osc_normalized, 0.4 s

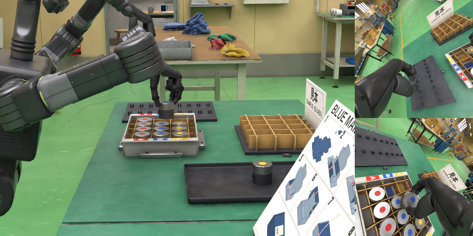R 476 49 116, 2 1 -100, 88 47 2, 40, tips 15 19 124, 24 73 125, 7 75 125, -10 42 56, -22 42 51. L 442 335 257, 0 0 -100, -100 1 0, 13, tips 15 -32 124, 23 -61 125, 6 -61 125, -10 -40 65, -21 -39 60. Base. Camera 233 -1532 486, 17 95 -26, 98 -18 -2

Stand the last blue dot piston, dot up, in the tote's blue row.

[-0.016, 0.343, -0.078, 0.003, 0.011, 0.152, 0.46, 0.000, 0.000, 0.000, 0.000, 0.000, 0.000, 0.000, 0.000, 0.000, 0.000, 0.000, 0.000, 0.000, 0.000, 0.000, 0.000, 0.000, 0.000, 0.000, 0.000, 0.000, 0.72, 0.000, 0.000, 0.000, 0.000, 0.000, 0.000, 0.000, 0.000, 0.000, 0.000, 0.000, 0.000, 0.000, 0.000, 0.000, 0.000, 0.000, 0.000]
